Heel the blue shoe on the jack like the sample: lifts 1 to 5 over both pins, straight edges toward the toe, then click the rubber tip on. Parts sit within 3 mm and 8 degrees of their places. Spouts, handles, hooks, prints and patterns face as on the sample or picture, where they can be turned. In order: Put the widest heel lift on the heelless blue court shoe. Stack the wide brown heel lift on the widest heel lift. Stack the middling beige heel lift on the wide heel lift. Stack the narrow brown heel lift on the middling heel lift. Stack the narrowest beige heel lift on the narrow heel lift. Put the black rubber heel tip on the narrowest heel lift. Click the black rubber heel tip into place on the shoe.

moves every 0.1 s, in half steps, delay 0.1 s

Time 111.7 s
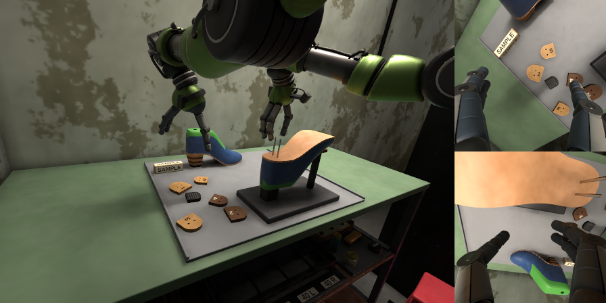C519 R541535407499600500430499428068t500457646i512542647m488542647e598490342 L475541395489597523592518465126t500575645i512426647m488426647e510482315

B531543550
R489500497 B533545553
B531542550
B526536542
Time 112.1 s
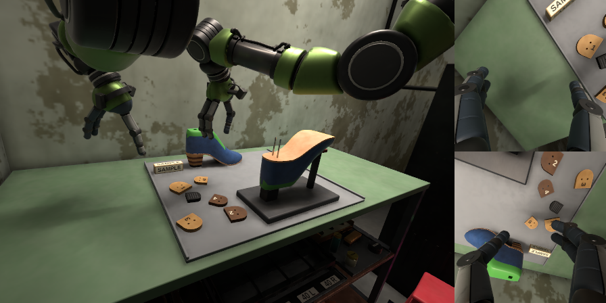C519 R494536400500600500442500418068t500457646i512542647m488542647e565490344 L430543378487597521596517480126t500575645i512426647m488426647e481482305

B518525531
B509512517
hold
hold
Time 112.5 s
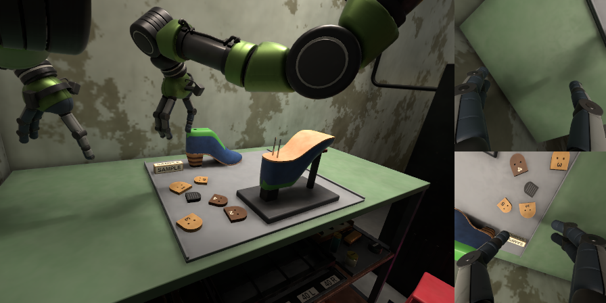C519 R473535392500600500449500414068t500457646i512542647m488542647e545491342 L411543366486597521598517487126t500575645i512426647m488426647e465483295

hold
hold
hold
hold
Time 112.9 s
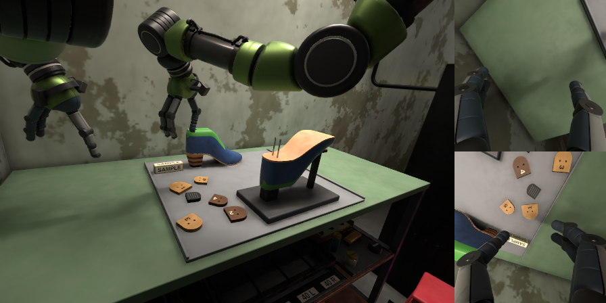C519 R476535393499600500449499414068t500457646i512542647m488542647e545490342 L414542367485597520597518487126t500575645i512426647m488426647e465482296

hold
hold
hold
hold
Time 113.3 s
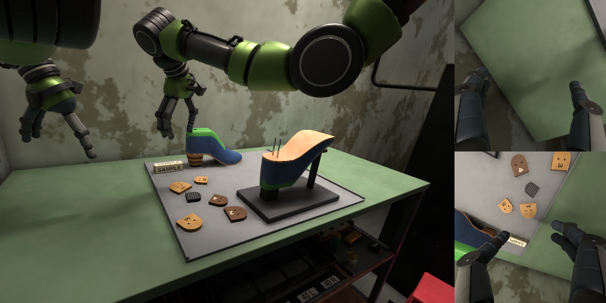C519 R474535392500600500449500414068t500457646i512542647m488542647e544490342 L412543366485597521598518487126t500575645i512426647m488426647e464483295

hold
hold
R502508499
R503520498
